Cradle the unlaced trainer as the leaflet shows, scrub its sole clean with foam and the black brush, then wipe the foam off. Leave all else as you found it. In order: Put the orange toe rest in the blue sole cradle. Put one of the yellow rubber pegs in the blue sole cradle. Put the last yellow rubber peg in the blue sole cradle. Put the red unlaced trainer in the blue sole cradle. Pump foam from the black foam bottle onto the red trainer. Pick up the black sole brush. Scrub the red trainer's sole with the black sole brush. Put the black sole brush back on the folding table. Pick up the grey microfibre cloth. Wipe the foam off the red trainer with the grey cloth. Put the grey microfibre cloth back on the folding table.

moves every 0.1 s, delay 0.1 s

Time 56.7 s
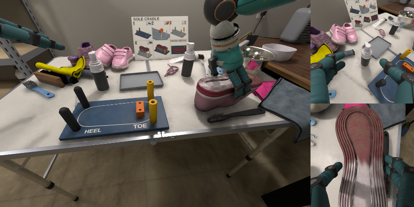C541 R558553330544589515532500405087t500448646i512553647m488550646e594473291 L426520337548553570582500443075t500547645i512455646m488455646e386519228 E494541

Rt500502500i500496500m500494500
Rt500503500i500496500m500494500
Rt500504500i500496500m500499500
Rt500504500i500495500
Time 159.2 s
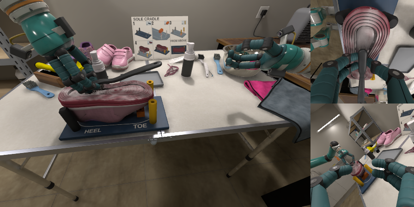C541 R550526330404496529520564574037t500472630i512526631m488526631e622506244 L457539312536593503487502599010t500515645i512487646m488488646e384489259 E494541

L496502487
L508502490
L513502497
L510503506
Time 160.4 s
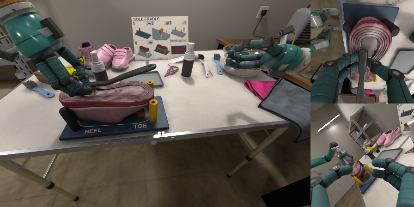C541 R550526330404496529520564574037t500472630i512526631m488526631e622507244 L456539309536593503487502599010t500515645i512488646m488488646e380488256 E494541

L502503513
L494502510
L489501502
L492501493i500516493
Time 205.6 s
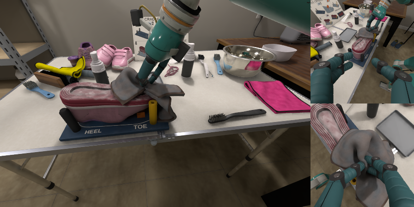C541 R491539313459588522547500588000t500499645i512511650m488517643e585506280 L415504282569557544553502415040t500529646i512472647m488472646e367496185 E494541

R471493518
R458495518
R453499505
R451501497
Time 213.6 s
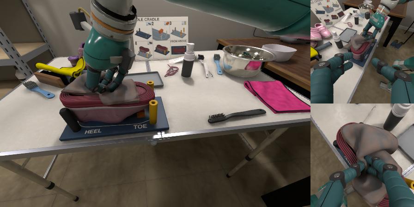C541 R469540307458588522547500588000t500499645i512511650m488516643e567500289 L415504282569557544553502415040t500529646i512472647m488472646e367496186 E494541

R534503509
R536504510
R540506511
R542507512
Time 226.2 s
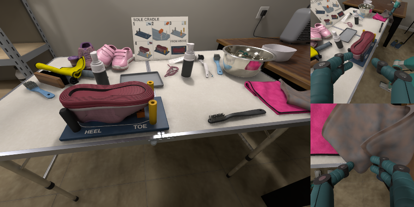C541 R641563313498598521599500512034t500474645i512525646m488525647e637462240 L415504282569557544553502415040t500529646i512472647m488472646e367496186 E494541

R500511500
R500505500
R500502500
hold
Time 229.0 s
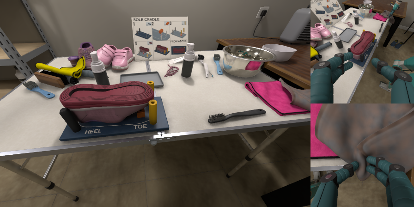C541 R641568314498598521599500512014t500485646i512517646m488515647e636467241 L415504282569557544553502415040t500529646i512472647m488472646e367496186 E494541

Rt500505500i500495500m500495500
Rt500505500i500495500m500495500
Rt500506500i500495500m500494500
Rt500506500i500495500m500494500
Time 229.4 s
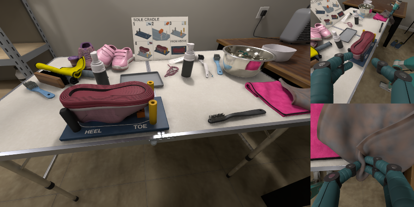C541 R641568314498598521599500512004t500490646i512512647m488510647e636467241 L415504282569557544553502415040t500529646i512472647m488472646e367496186 E494541

Rt500502499i500494499m500493499
Ri500493500m500498499
Ri500493499
R499502500i500492499
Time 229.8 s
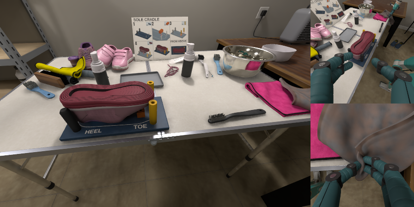C541 R641567314498598521599500512002t500490647i512509648m488508648e636466241 L415504282569557544553502415040t500529646i512472647m488472646e367496186 E494541

Rt500505498i500495498m500496499
Rt500514493i500489494m500489495
Rt500522489i500482491m500483492
Rt500526485i500479489m500480490
R500502499t500525486
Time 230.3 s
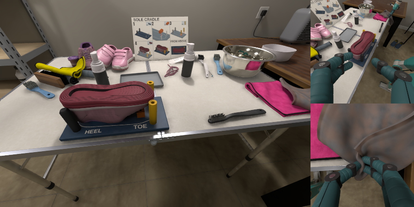C541 R641567314498598521599500512000t500491646i512507647m488507647e636467241 L415504282569557544553502415040t500529646i512472647m488472646e367496186 E494541

Ri500480490
Rm500482491
R500502500
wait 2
R500497500
R499494500
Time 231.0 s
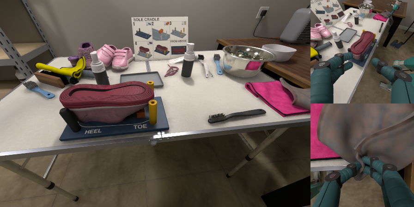C541 R641567314498598521599500512000t500491646i512507647m488506646e636467241 L415504282569557544553502415040t500529646i512472647m488472646e367496186 E494541

R494490500
R489488500
R483489501
R480493501
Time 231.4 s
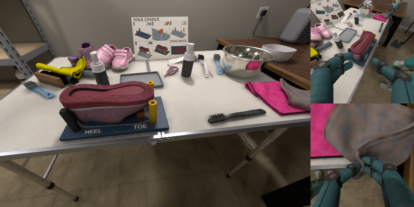C541 R638563314498598521599500512000t500491646i512507647m488506646e636463241 L415504282569557544553502415040t500529646i512472647m488472646e367496186 E494541

R483496501
R488497500
R494498500
hold
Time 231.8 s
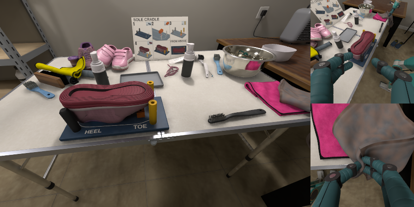C541 R631561314498598521599500512000t500491646i512507647m488506646e636461241 L415504282569557544553502415040t500529646i512472647m488472646e367496186 E494541

hold
hold
hold
hold
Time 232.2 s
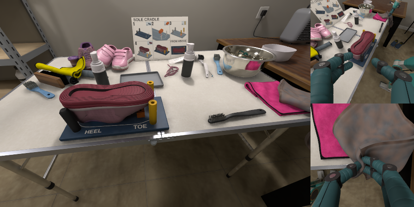C541 R631561314498598521599500512000t500491646i512507647m488506646e636461241 L415504282569557544553502415040t500529646i512472647m488472646e367496186 E494541

hold
hold
hold
hold
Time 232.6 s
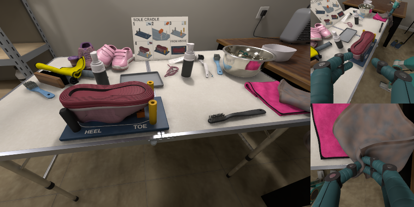C541 R631561314498598521599500512000t500491646i512507647m488506646e636461241 L415504282569557544553502415040t500529646i512472647m488472646e367496186 E494541

hold
R495500500
R489501501
R484501502
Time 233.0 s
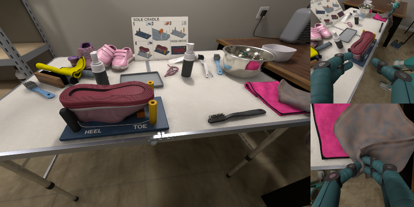C541 R629561314498598521599500512000t500491646i512507647m488506646e636461241 L415504282569557544553502415040t500529646i512472647m488472646e367496186 E494541

R481502502
R483507502
R488511501
R493511500
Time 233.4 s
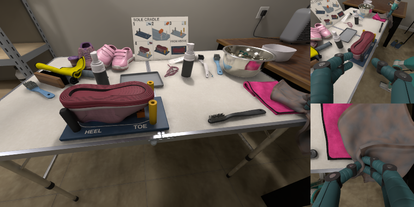C541 R622563315498598521599500512000t500491646i512507647m488506646e636463242 L415504282569557544553502415040t500529646i512472647m488472646e367496186 E494541

R497508500
R499505500
hold
hold
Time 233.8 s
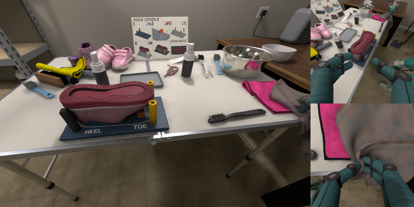C541 R621566315498598521599500512000t500491646i512507647m488506646e636466243 L415504282569557544553502415040t500529646i512472647m488472646e367496186 E494541

hold
hold
hold
R500498502
R499495505
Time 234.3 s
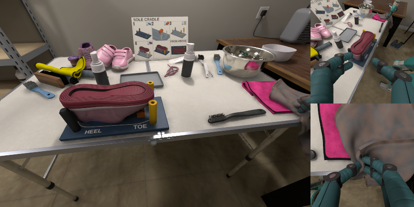C541 R621566315498598521599500512000t500491646i512507647m488506646e636466243 L415504282569557544553502415040t500529646i512472647m488472646e367496186 E494541

R498492508
R497492511
R497497512
R497504510
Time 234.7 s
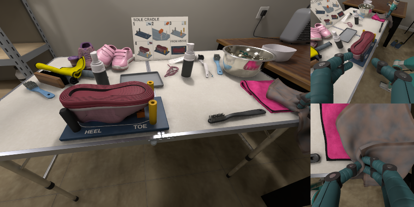C541 R620563318498598521599500512000t500491646i512507647m488506646e635466244 L415504282569557544553502415040t500529646i512472647m488472646e367496186 E494541

R498507506
R500506502
hold
hold
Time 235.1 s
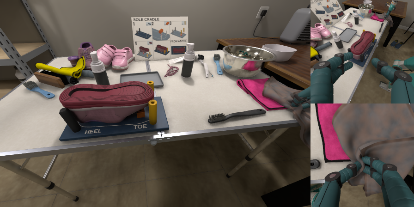C541 R619565321497598521599500512000t500491646i512507647m488506646e634469246 L415504282569557544553502415040t500529646i512472647m488472646e367496186 E494541

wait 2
Rt500521488i500484491m500485492
Rt500506495i500498496m500499497
Rt500488499i500514499m500514500
Rt500482500i500518500m500519500
Rt500480501i500519501m500520501
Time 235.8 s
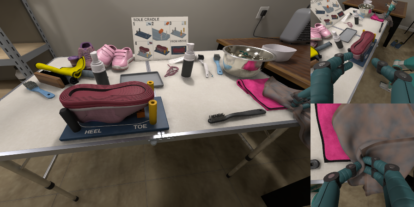C541 R620566321497598521599500512004t500490644i512510646m488510645e634469246 L415504282569557544553502415040t500529646i512472647m488472646e367496186 E494541

Rt500490501m500510501
Ri500504500
hold
Rt500501500i500499500m500499500
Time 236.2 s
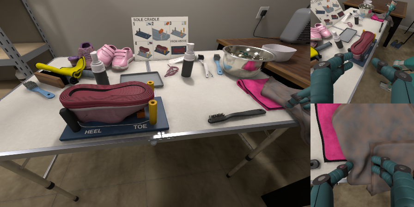C541 R620566321497598521599500512038t500472646i512527647m488527647e634469246 L415504282569557544553502415040t500529646i512472647m488472646e367496186 E494541

Ri500499500
hold
hold
hold
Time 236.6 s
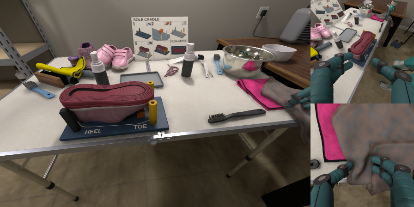C541 R620566321498598521599500512037t500473646i512527646m488526647e634469246 L415504282569557544553502415040t500529646i512472647m488472646e367496186 E494541

hold
R500496500t500496500i500504500m500504500
R500492500
R500487500
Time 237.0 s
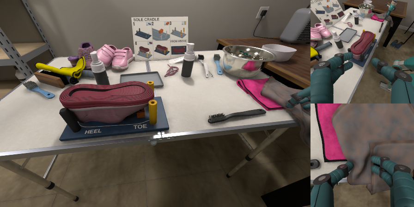C541 R620565321498598521599500512038t500472646i512527647m488527647e634469246 L415504282569557544553502415040t500529646i512472647m488472646e367496186 E494541

R499484500
R499482500t500499500
R498480499
R496470498503500501500
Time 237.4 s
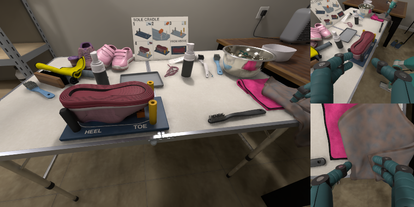C541 R619558321498598521599500512045t500469646i512530647m488530647e635464245 L415504282569557544553502415040t500529646i512472647m488472646e367496186 E494541

R494459497506500501500
R493454495508500501500
R491452495508500502500
R490452495508500502500
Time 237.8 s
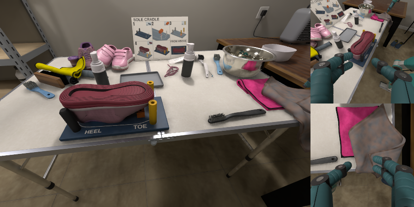C541 R617542320497596529599500512045t500468646i512530647m488530647e636450240 L415504282569557544553502415040t500529646i512472647m488472646e367496186 E494541

R491454496508500501500
R493462496506500501500
R494473497504500501500
R497486499
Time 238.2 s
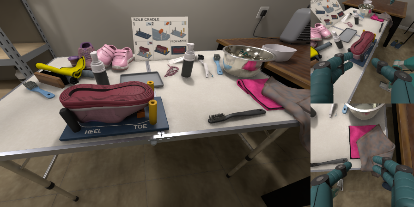C541 R613522318496592540599500511045t500468646i512530647m488530647e632431232 L415504282569557544553502415040t500529646i512472647m488472646e367496186 E494541

R500496500501500501500
R500500500
R500500500
hold
